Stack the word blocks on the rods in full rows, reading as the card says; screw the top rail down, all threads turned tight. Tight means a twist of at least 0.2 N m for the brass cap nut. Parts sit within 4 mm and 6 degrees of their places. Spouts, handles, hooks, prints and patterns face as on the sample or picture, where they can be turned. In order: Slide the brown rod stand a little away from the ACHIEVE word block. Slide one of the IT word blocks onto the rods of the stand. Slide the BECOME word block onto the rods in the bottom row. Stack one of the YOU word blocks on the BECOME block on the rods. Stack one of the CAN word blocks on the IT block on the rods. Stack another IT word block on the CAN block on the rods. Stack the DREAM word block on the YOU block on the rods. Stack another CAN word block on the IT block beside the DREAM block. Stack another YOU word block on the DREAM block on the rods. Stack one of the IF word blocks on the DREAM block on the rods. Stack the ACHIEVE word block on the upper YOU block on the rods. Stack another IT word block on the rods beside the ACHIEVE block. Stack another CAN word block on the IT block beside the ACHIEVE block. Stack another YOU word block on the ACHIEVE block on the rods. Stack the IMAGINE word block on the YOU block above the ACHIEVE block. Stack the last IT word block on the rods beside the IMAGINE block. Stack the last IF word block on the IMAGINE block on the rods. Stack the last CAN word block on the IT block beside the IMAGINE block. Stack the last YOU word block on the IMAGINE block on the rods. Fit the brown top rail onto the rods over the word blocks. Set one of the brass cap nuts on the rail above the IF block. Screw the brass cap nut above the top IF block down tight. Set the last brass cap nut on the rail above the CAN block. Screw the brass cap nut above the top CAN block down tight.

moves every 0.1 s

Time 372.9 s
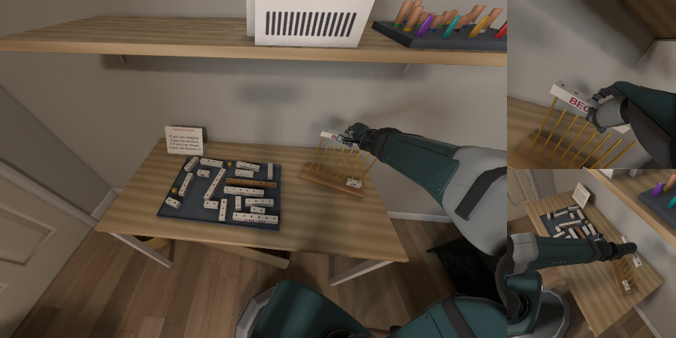C549 R588607373494592538546469583000t519561613i523593626m505528586e558536248 E535549

hold
hold
R500501500499500501500
R500502500498501502500
R500502501497502503500
R500502501496502504500
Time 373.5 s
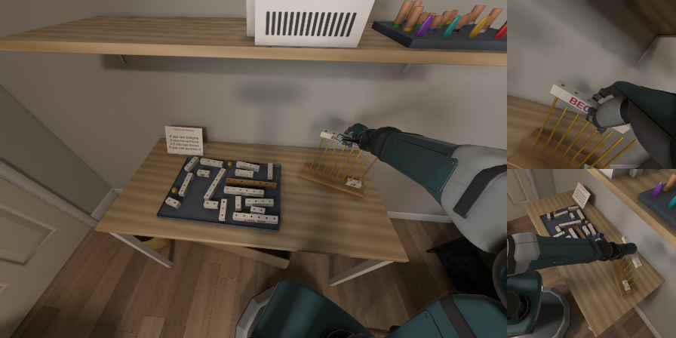C549 R588608373492593536548472583000t519561613i523593626m505528586e559536249 E535549

R500503502496502504500
R500503501496502503500
R500502501497501502500
hold
R500501500
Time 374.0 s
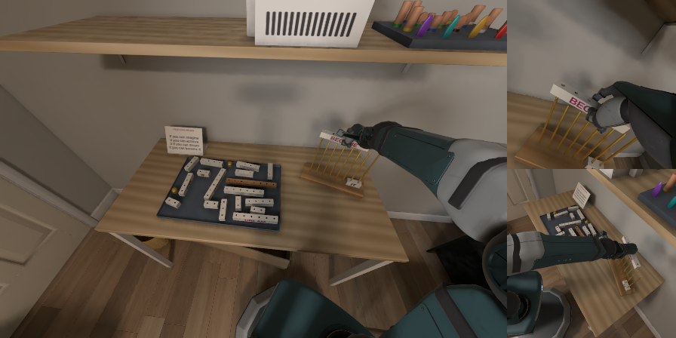C549 R587609373488594531551479583000t519561613i523593626m505528586e559537251 E535549

R500502500
R500504500
R500505500
R500505500
R500505499
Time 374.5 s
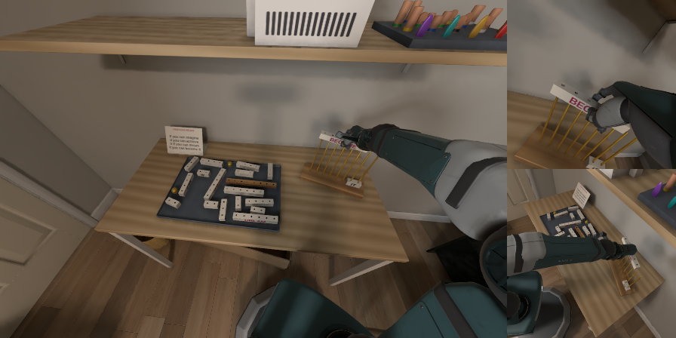C549 R587611373488594531551479583000t519561613i523593626m505528586e560537252 E535549

R500505499
R500504500
R500504500
R500504500
R500504500
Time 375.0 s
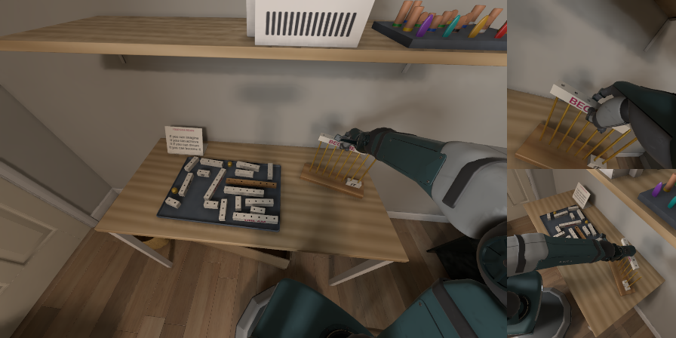C549 R587614373488594531551479583000t519561613i523593626m505528586e560537252 E535549

R500504500
R500504500
R500503500
R500502500
hold
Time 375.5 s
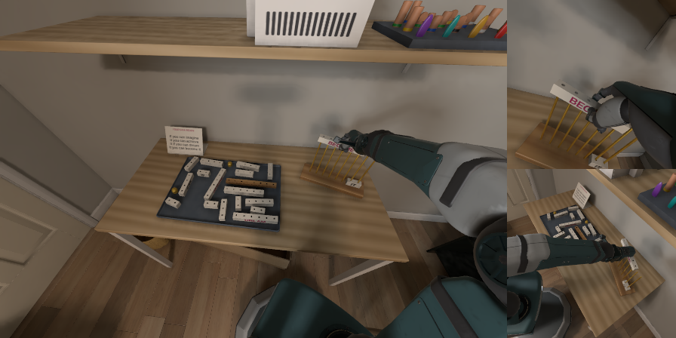C549 R587615373488594531551479583000t519561613i523593626m505528586e560538253 E535549

hold
hold
R500504499500499499500
R500509499500499498500
R501512499499497497500
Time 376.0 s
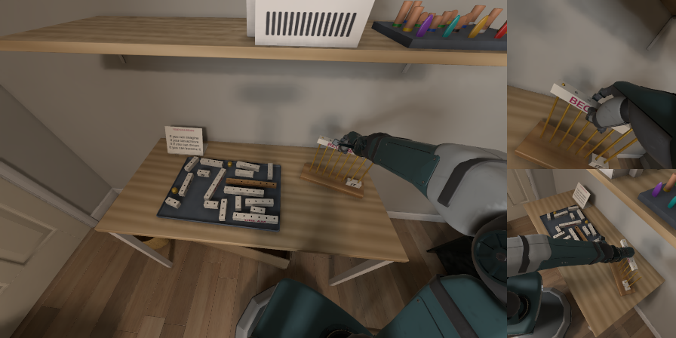C549 R587617373489594531550479584000t519561613i523594626m505528586e560538254 E535549

R502513500499496495500
R502513499499495494500
R502513499499494493500
R502515499499494493500
R502518499499495493500
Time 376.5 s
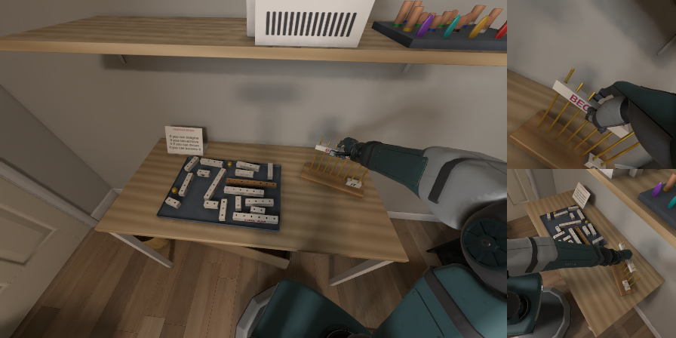C549 R588625373498596528539475589000t521561613i522594626m505527585e561539257 E535549

R501521500
R500523500500499498500
R500526499
R500528500
R500530500500500500500
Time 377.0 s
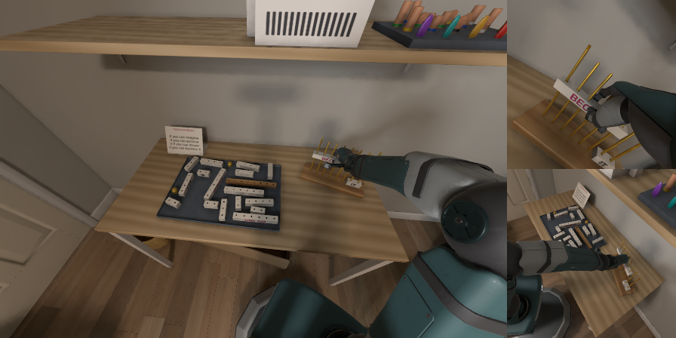C549 R589638373500596528536474590000t521561613i522594626m505527585e563542263 E535549

R500530500
R500529500
R500529500
R499529500
R498527500
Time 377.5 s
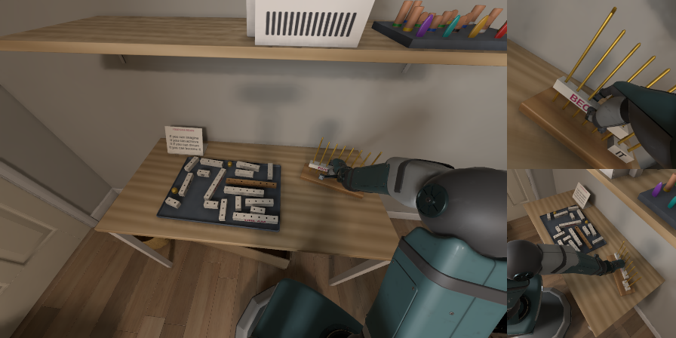C549 R589652373500596528536474590000t521561613i522594626m505527585e565547272 E535549

R498523500
R499519500
R499516500
R500512500
R499508500
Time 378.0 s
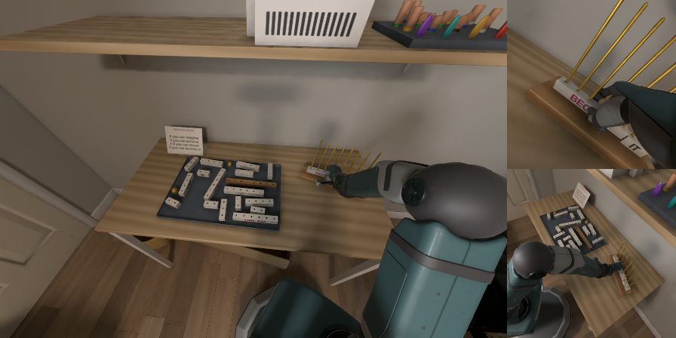C549 R588663373499596528536474590000t521561613i521594626m505527585e567551278 E535549

R499504500
R499503500
hold
R500501500
hold
Rt496489506i500497501m500500497
Rt495487507i501508498
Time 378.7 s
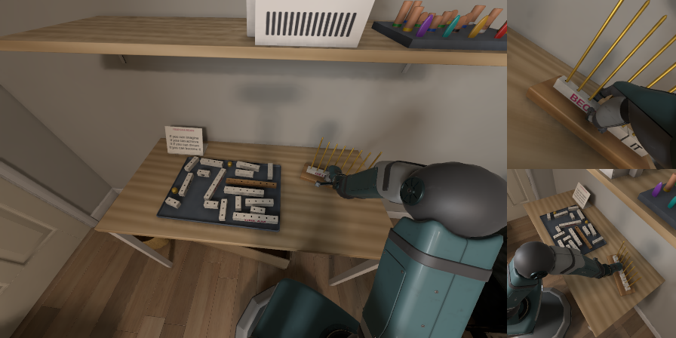C549 R588663373499596528536474589000t519557615i521595626m505527584e567551278 E535549

Rt495487507
Rt495487506i501508498m500501498
Rt497491504i500508498
Rt496491503i500508498m501501498
Rt494487505i500507498m501501498
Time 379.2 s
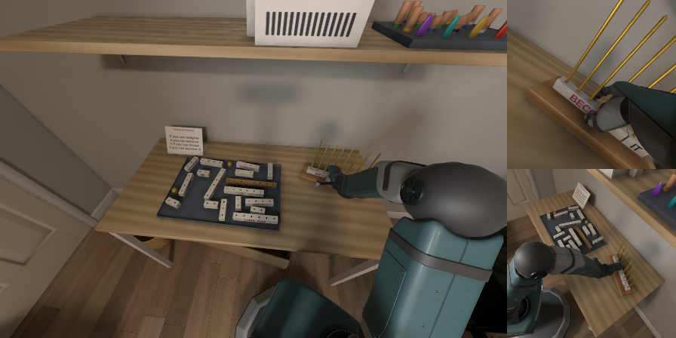C549 R588663373499596528536474589003t517550619i522608622m505528581e567551278 E535549

Rt493489504i500506498m501501498
Rt493491503i500505498
Rt492490503i500504498m501501498
Rt491488504i500503499
Rt491486504m501501498
Rt492488503i500501500
